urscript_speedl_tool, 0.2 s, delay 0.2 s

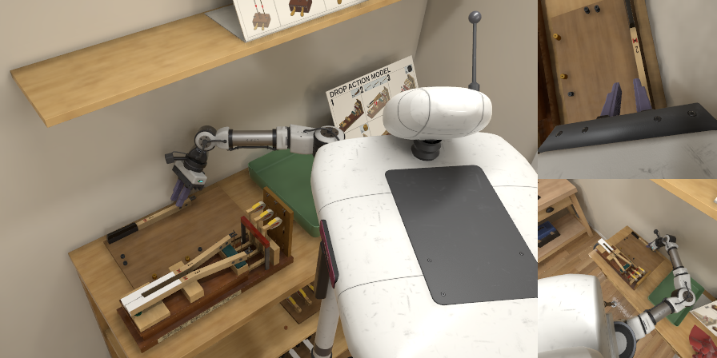R -273 1158 1139, -44 84 -33, -60 1 80, 22. Base. Camera 2093, 1 68 73, 100 -1 0

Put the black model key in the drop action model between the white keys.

speedl(in_tool([-0.023, 0.009, 0.034, 0.00, 0.00, 0.00]), a=5)
rq_move(110)
set_base([0.000, 0.000, 0.00])
